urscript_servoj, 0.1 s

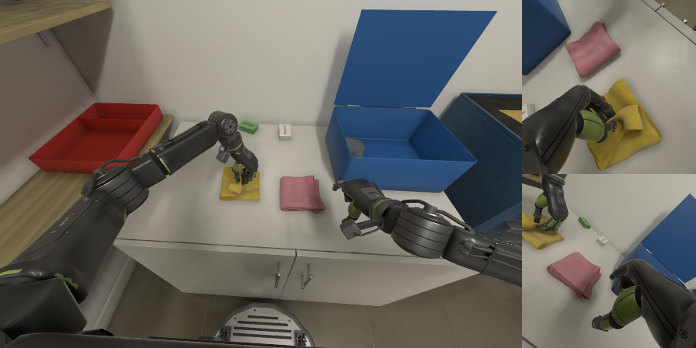R joints 43 71 -64 144 17 -65 72, 401 -199 125, 27 8 -96, 94 16 28, 54, tips 15 -1 125, 15 94 125, 7 43 74, -10 41 66, -21 39 60. L joints 66 20 -67 65 77 -82 -47, 540 98 43, -4 33 -94, -3 94 34, 4, tips 15 -40 123, 21 -59 125, 4 -59 125, -12 -54 122, -28 -55 109. Torso joints 395. Base. Head 3 49. Camera 101 2 581, 66 3 -75, 5 -100 0
servoj([0.7475, 1.2345, -1.1157, 2.5059, 0.3011, -1.1287, 1.2483]) # right
rq_move(111) # right
set_thumb([0.015, -0.001, 0.125]) # right
set_index([0.015, 0.094, 0.125]) # right
set_middle([0.007, 0.043, 0.074]) # right
set_ring([-0.010, 0.041, 0.066]) # right
set_little([-0.021, 0.039, 0.060]) # right
servoj([1.1538, 0.3424, -1.1693, 1.1370, 1.3503, -1.4312, -0.8288]) # left
rq_move(245) # left
set_thumb([0.015, -0.040, 0.123]) # left
set_index([0.021, -0.059, 0.125]) # left
set_middle([0.004, -0.059, 0.125]) # left
set_ring([-0.012, -0.054, 0.122]) # left
set_little([-0.028, -0.055, 0.109]) # left
set_torso([0.395])
set_base([0.000, 0.000, 0.0000])
set_head([0.0493, 0.8502])

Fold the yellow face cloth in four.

rq_move(110) # right
set_index([0.015, 0.093, 0.125]) # right
set_little([-0.020, 0.039, 0.059]) # right
servoj([1.1545, 0.3407, -1.1691, 1.1368, 1.3502, -1.4320, -0.8276]) # left
rq_move(255) # left
set_thumb([0.016, -0.048, 0.120]) # left
set_index([0.021, -0.053, 0.123]) # left
set_middle([0.005, -0.056, 0.124]) # left
set_little([-0.028, -0.057, 0.109]) # left
set_base([0.000, 0.000, 0.0003])
set_head([0.0479, 0.8497])
